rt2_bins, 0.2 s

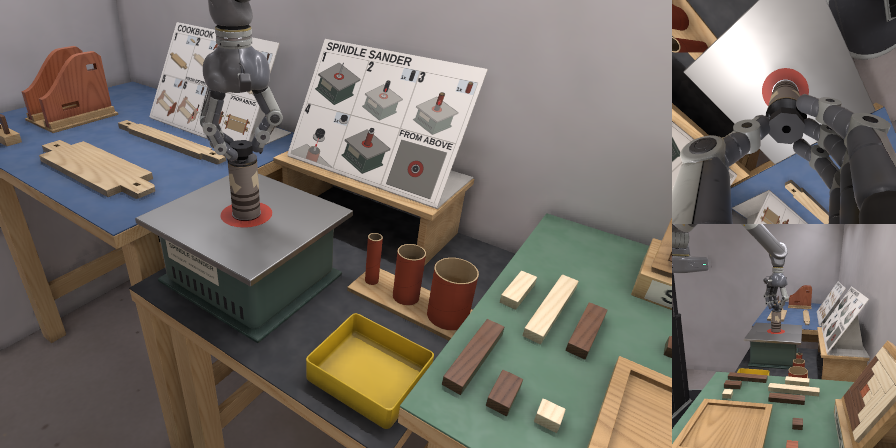R 613 75 1039, 0 0 -100, -87 49 0, 35, tips 0 -27 176, 30 22 177, 0 31 179, -30 24 177. Camera 129 -654 1399, 60 60 -53, 71 -70 3

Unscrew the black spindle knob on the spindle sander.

0 128 128 128 128 128 205 221 128 128 128 128 128 128 128 128 128 128 128 128
